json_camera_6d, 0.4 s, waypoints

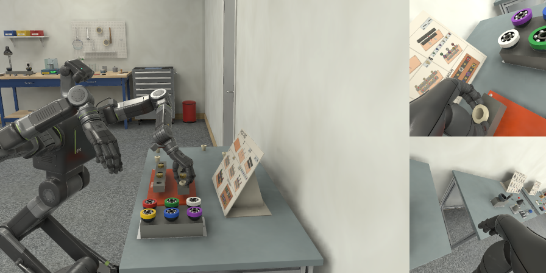R -302 85 1166, 0 96 27, 72 18 -67, 96, tips 15 -12 123, 21 106 124, 4 106 125, -13 107 122, -28 104 102. L -95 197 1634, 0 96 26, -90 -11 42, 28, tips 15 -25 124, 24 -68 125, 6 -68 125, -10 -43 56, -22 -42 51. Base. Camera 706, -1 -97 -26
{"right": {"position": [-0.302, 0.085, 1.166], "rotation": [0.698, -0.194, 0.689, 0.716, 0.183, -0.674], "gripper": 0.096, "thumb": [0.015, -0.012, 0.123], "index": [0.021, 0.106, 0.124], "middle": [0.004, 0.106, 0.125], "ring": [-0.013, 0.107, 0.122], "little": [-0.028, 0.104, 0.102]}, "left": {"position": [-0.095, 0.197, 1.634], "rotation": [-0.431, 0.240, -0.870, -0.902, -0.112, 0.416], "gripper": 0.028, "thumb": [0.015, -0.025, 0.124], "index": [0.024, -0.068, 0.125], "middle": [0.006, -0.068, 0.125], "ring": [-0.010, -0.043, 0.056], "little": [-0.022, -0.042, 0.051]}, "base": [0.000, 0.000, 0.000]}

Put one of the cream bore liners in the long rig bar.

{"right": {"position": [-0.302, 0.085, 1.166], "rotation": [0.698, -0.193, 0.689, 0.716, 0.182, -0.674], "gripper": 0.096, "thumb": [0.015, -0.012, 0.123], "index": [0.021, 0.106, 0.124], "middle": [0.004, 0.106, 0.125], "ring": [-0.013, 0.107, 0.122], "little": [-0.028, 0.104, 0.102]}, "left": {"position": [-0.096, 0.199, 1.635], "rotation": [-0.430, 0.240, -0.870, -0.903, -0.113, 0.415], "gripper": 0.034, "thumb": [0.015, -0.023, 0.125], "index": [0.024, -0.072, 0.125], "middle": [0.006, -0.072, 0.125], "ring": [-0.010, -0.042, 0.056], "little": [-0.021, -0.041, 0.052]}, "base": [0.000, 0.000, 0.000]}
